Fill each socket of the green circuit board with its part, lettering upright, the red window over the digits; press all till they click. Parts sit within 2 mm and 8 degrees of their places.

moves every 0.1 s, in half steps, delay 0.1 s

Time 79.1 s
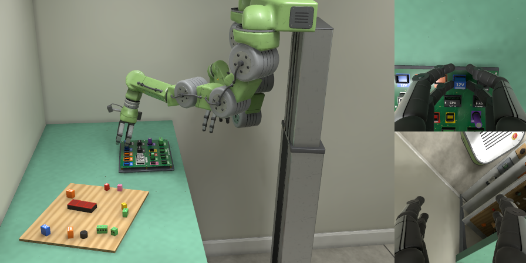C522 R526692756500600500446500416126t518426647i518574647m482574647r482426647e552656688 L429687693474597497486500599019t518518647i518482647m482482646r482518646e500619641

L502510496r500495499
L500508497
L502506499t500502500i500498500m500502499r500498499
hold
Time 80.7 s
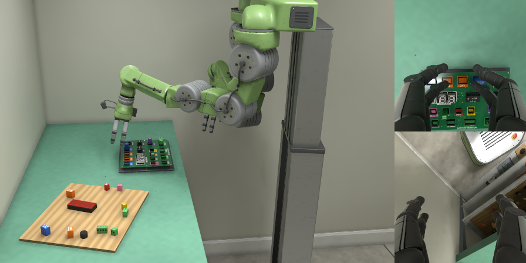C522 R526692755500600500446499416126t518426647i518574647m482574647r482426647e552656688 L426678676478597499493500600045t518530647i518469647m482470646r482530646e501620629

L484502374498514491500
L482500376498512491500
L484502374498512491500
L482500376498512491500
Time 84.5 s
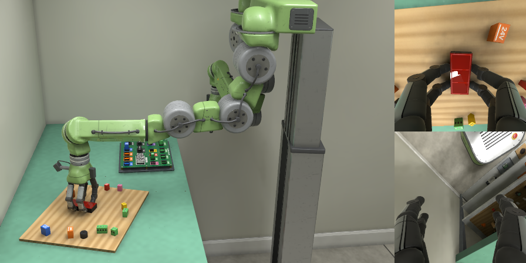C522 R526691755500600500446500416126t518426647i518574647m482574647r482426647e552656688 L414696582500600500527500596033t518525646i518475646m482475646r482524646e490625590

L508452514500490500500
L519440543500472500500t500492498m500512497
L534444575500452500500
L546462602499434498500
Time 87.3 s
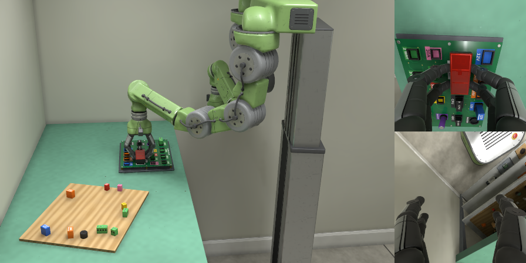C522 R526692756500600500446500416126t518426647i518574647m482574647r482426647e552656688 L449692669500600500401500485032t518524646i518476646m482476646r482524646e510640623

L503504497t500498499i500503499m500503499r500497499
L502502499t500501500i500499500m500499500r500501500
Lt500501500i500499500m500499500r500501500
Lt500502500i500498500m500498500r500502500
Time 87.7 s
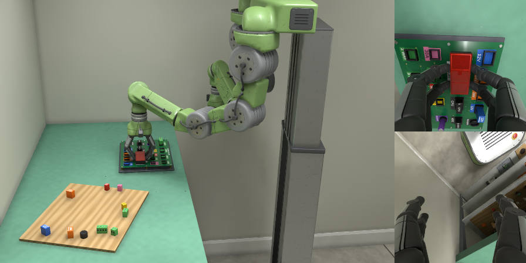C522 R526692756500600500446500416126t518426647i518574647m482574647r482426647e552656688 L449693669500600500401500485034t518525646i518475646m482475646r482525646e510640623

Lt500502500r500502500
hold
Lt500501500i500498500m500499500r500502500
L502494496t500501500
L503474488t500501500m500499500
L503454472499502498500r500501500e501478489
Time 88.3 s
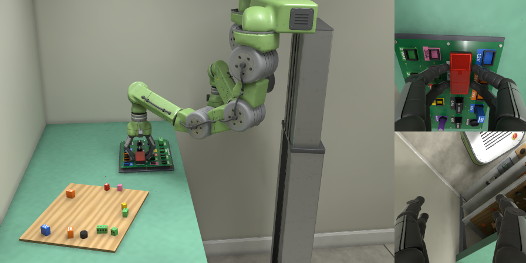C522 R526692756500600500446500416126t518426647i518574647m482574647r482426647e552656688 L449692669500600500401500485040t518528646i518472646m482472646r482528646e510640622

L502454435497504500500t500501500
L501468396497506500500t500498500i500502500m500502500r500498500
L501486371496508498500t500492500i500504500m500507500r500493500
L500494362496508498500t500494500i500504500m500504500r500496500
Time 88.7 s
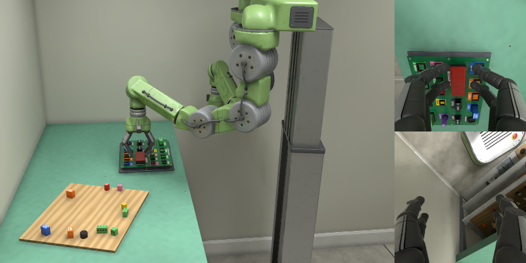C522 R526692756500600500446500416126t518426647i518574647m482574647r482426647e552655688 L449685657499600499401499488040t518528646i518472646m482472646r482528646e513638616

L501500361494508499500t500496500i500504500m500504500r500496500
L500500362494508499500t500497500i500504500m500504500r500496500
L500500362494510499500i500504500r500496500
L500500362494510499500t500500501i500501500m500500501r500499500
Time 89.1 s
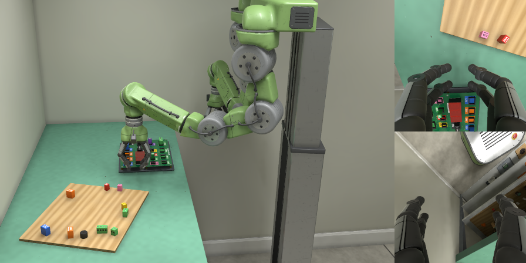C522 R526692755500600500446500416126t518426647i518574647m482574647r482426647e552655688 L449684629500600497400500493028t518521646i518477646m482478646r482522646e520638605

L501500361493508501500t500497499i500505499m500504499r500495499
L500500362493508501500t500499500i500501500m500501500r500499500
L500500362494508499500t500498499i500502499m500503499r500498499
L500500362494508499500t500495499i500507498m500507498r500494498
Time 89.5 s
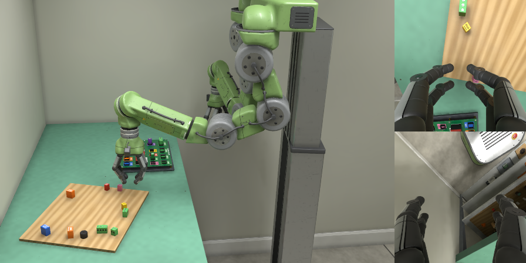C522 R526692755500600500446500416126t518426647i518574647m482574647r482426647e552655688 L449684597499600494400499501022t518519646i518481646m482481646r482519646e524637596

L499506370493508501500t500499500i500501500m500501500r500499500
L498512386493508501500t500497499i500504499m500504499r500496499
L499520416t500503501i500497502m500496502r500503502
L500524446497504500500
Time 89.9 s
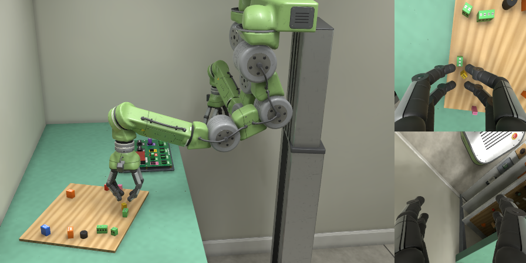C522 R526691755500600500446500416126t518426647i518574647m482574647r482426647e552655688 L448685574499600491400500505016t518516646i518484645m482484645r482516645e524637592

L501518476
L502506493
Lr500501500
hold
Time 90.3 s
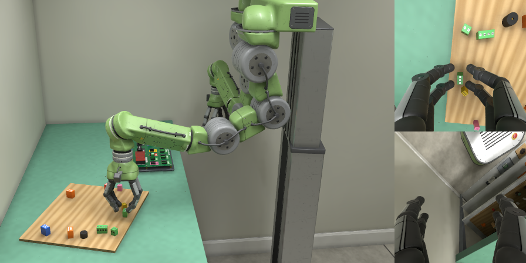C522 R526691755500600500446500416126t518426647i518574647m482574647r482426647e552655688 L448688567499600490400500507021t518519646i518481647m482481647r482518647e523638590

L502500499
L502510499
L500520500t500498500i500502500m500502500r500498500
L501526502t500497499i500505498m500505498r500495498
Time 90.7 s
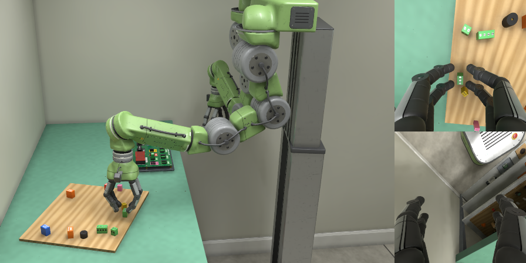C522 R526691755500600500446500416126t518426647i518574647m482574647r482426647e552655688 L448690567499600490400500507021t518519646i518481647m482481647r482519647e523639590

L503524500t500498500i500502500m500503500r500498500
L503518500t500501500m500501500
L502508499t500497499i500504499m500504499r500496499
L502502499t500499500i500502500m500502500r500499500
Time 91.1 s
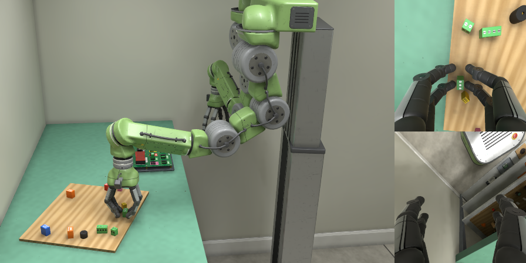C522 R526691755500600500446500416126t518426647i518574647m482574647r482426647e552655688 L448694568499600490400500507016t518517646i518484646m482484646r482516646e523641590

Lr500499500
Lt500497499i500505498m500506498r500494498
L501496502t500494498i500510496m500511496r500489496
L501474502t500493497i500511495m500511495r500488495
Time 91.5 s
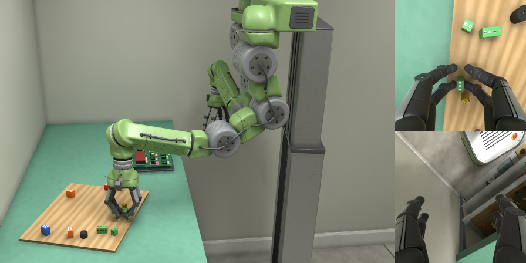C522 R526691755500600500446500416126t518426647i518574647m482574647r482426647e552655688 L448694568499600490400500507005t518512645i518491644m482487646r482513646e523641590

L502452509t500496498i500507497
L498442540i500503499r500490496
L494446576500496500500t500499500
L483462603500494500500t500505502i500493503m500502500r500498500
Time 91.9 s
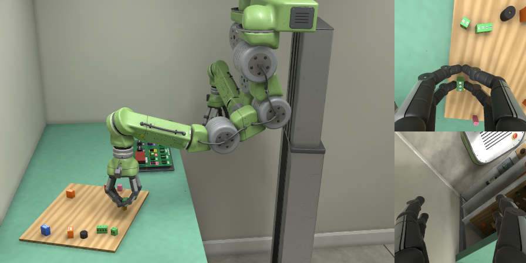C522 R526691755500600500446500416126t518426647i518574647m482574647r482426647e552655688 L448686573499599490400500507000t518509643i518496642m482488645r482513645e523638591

L471482618500494500500t500502501i500498501m500506498r500494498
L467494622500494500500t500498499i500503499m500510496r500489496
L466498624500494500500
L472500625502494499500
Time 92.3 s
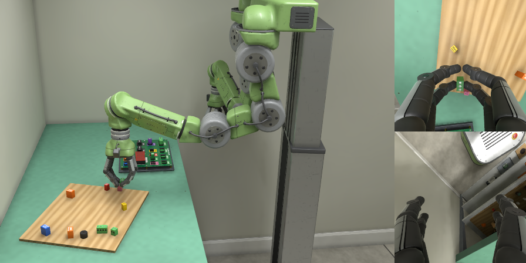C522 R526691755500600500446500416126t518426647i518574647m482574647r482426647e552655688 L441682600500599489400500502000t518510644i518495643m482487646r482513646e516636599

L480498626503494500500r500490496
L496498626503492500500
L515498624501492502500i500501499
L537498619501494502500
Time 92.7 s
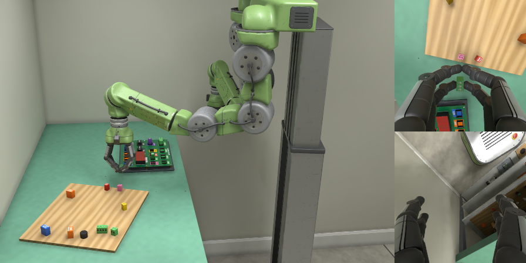C522 R526692755500600500446500416126t518426647i518574647m482574647r482426647e552655688 L439682627501599489400500496000t518510644i518496642m482487646r482513646e510635608

L556498614503494500500
L572500606503492500500
L583500597503492500500
L591500591502494499500
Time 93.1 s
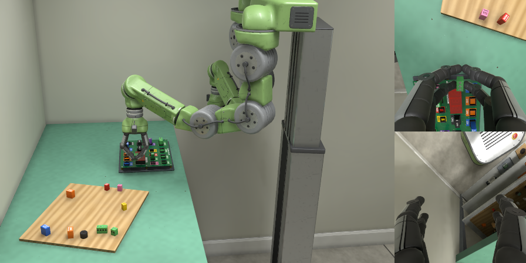C522 R526692756500600500446500416126t518426647i518574647m482574647r482426647e552655688 L450682647500599489400500492000t518509644i518495642m482487646r482513646e513636614

L591502588502494499500
L582510586502494499500
L567518577502494499500
L541528554
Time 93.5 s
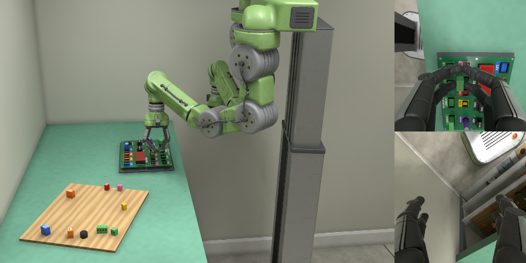C522 R526692756500600500446500416126t518426647i518574647m482574647r482426647e552655688 L468683666501599489401500488000t518509644i518495642m482487646r482513646e520638619

L521534529
L508524509
hold
hold
